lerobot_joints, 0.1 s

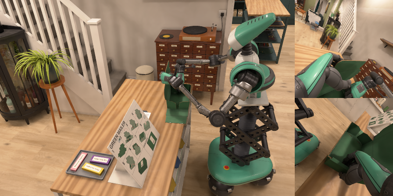R joints 56 34 -47 94 77 -87 -49, 490 -97 836, 1 -16 -99, -6 99 -16, 20, tips 16 33 123, 21 68 124, 4 69 124, -12 68 121, -28 69 110. L joints 38 28 -6 107 78 -66 45, 553 93 1068, -8 -94 -34, -100 9 -3, 52, tips 15 -13 124, 21 -81 125, 4 -81 125, -12 -81 121, -27 -83 109. Torso joints 220. Base. Camera 248 1603 1884, 25 -80 -55, -96 -26 -6
{"right_j1.pos": 55.6, "right_j2.pos": 33.6, "right_j3.pos": -46.9, "right_j4.pos": 93.8, "right_j5.pos": 76.6, "right_j6.pos": -87.0, "right_j7.pos": -49.3, "right_grip.pos": 21, "right_thumb_x.pos": 16.0, "right_thumb_y.pos": 33.4, "right_thumb_z.pos": 122.7, "right_index_x.pos": 21.3, "right_index_y.pos": 68.2, "right_index_z.pos": 124.4, "right_middle_x.pos": 4.0, "right_middle_y.pos": 69.3, "right_middle_z.pos": 123.8, "right_ring_x.pos": -12.0, "right_ring_y.pos": 68.1, "right_ring_z.pos": 120.9, "right_little_x.pos": -27.9, "right_little_y.pos": 68.8, "right_little_z.pos": 109.5, "left_j1.pos": 37.9, "left_j2.pos": 27.6, "left_j3.pos": -6.4, "left_j4.pos": 107.3, "left_j5.pos": 77.9, "left_j6.pos": -65.8, "left_j7.pos": 45.2, "left_grip.pos": 55, "left_thumb_x.pos": 15.1, "left_thumb_y.pos": -13.2, "left_thumb_z.pos": 124.4, "left_index_x.pos": 21.0, "left_index_y.pos": -80.6, "left_index_z.pos": 125.1, "left_middle_x.pos": 3.7, "left_middle_y.pos": -80.6, "left_middle_z.pos": 124.8, "left_ring_x.pos": -12.1, "left_ring_y.pos": -81.4, "left_ring_z.pos": 121.4, "left_little_x.pos": -27.2, "left_little_y.pos": -83.0, "left_little_z.pos": 109.4, "t1.pos": 220.3, "forward.pos": 0.0, "left.pos": 0.0, "turn_left.pos": 0.0}

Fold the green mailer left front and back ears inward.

{"right_j1.pos": 54.9, "right_j2.pos": 33.2, "right_j3.pos": -46.5, "right_j4.pos": 93.4, "right_j5.pos": 77.3, "right_j6.pos": -86.1, "right_j7.pos": -49.8, "right_grip.pos": 23, "right_thumb_x.pos": 15.5, "right_thumb_y.pos": 32.2, "right_thumb_z.pos": 123.3, "right_index_x.pos": 21.3, "right_index_y.pos": 69.6, "right_index_z.pos": 124.9, "right_middle_x.pos": 4.0, "right_middle_y.pos": 71.3, "right_middle_z.pos": 124.3, "right_ring_x.pos": -12.5, "right_ring_y.pos": 69.0, "right_ring_z.pos": 121.4, "right_little_x.pos": -27.8, "right_little_y.pos": 69.2, "right_little_z.pos": 109.5, "left_j1.pos": 37.9, "left_j2.pos": 27.6, "left_j3.pos": -6.4, "left_j4.pos": 107.2, "left_j5.pos": 78.0, "left_j6.pos": -65.8, "left_j7.pos": 45.1, "left_grip.pos": 55, "left_thumb_x.pos": 15.2, "left_thumb_y.pos": -13.1, "left_thumb_z.pos": 124.4, "left_index_x.pos": 21.0, "left_index_y.pos": -80.5, "left_index_z.pos": 125.1, "left_middle_x.pos": 4.2, "left_middle_y.pos": -80.6, "left_middle_z.pos": 124.8, "left_ring_x.pos": -12.1, "left_ring_y.pos": -81.2, "left_ring_z.pos": 121.3, "left_little_x.pos": -27.2, "left_little_y.pos": -83.0, "left_little_z.pos": 109.4, "t1.pos": 220.2, "forward.pos": 0.0, "left.pos": 0.0, "turn_left.pos": 0.0}
